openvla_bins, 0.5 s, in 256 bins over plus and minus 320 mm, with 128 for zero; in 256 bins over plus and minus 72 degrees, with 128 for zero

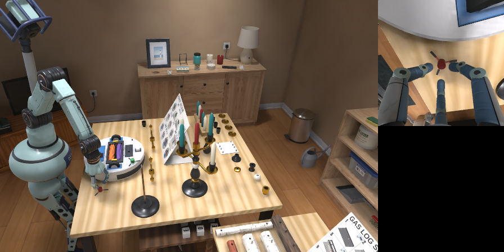R -470 297 1433, -2 84 54, 83 31 -45, 38, tips 0 -27 146, 24 13 147, -23 13 147. Base. Camera 1080, 2 -85 -53

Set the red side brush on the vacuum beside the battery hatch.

128 138 134 129 127 128 68 128 128 128 128 128 128 128 128 128 128 128 128
